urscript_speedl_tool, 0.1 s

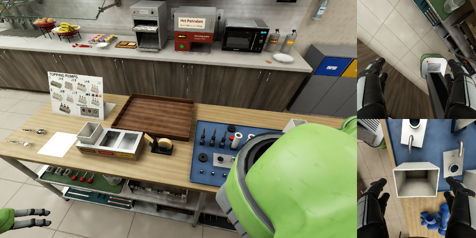R 597 634 336, 0 100 0, 25 0 97, 126, tips 18 -71 147, 18 71 147, -18 71 147, -18 -71 147. L -512 616 95, 0 100 0, 82 0 57, 126, tips 18 74 147, 18 -74 147, -18 -74 147, -18 74 147. Base. Head -35 45. Camera 805, 0 71 71, 100 0 0

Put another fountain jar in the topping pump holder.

speedl(in_tool([0.001, 0.002, 0.080, 0.05, 0.03, -0.01]), a=5) # right
rq_move(1) # right
set_thumb([0.000, 0.000, 0.000]) # right
set_index([0.000, 0.000, 0.000]) # right
set_middle([0.000, 0.000, 0.000]) # right
set_ring([0.000, 0.000, 0.000]) # right
speedl(in_tool([0.000, 0.000, 0.000, 0.00, 0.00, 0.00]), a=5) # left
rq_move(0) # left
set_thumb([0.000, 0.000, 0.000]) # left
set_index([0.000, 0.000, 0.000]) # left
set_middle([0.000, 0.000, 0.000]) # left
set_ring([0.000, 0.000, 0.000]) # left
set_base([0.000, 0.000, 0.00])
set_head([0.00, 0.00])
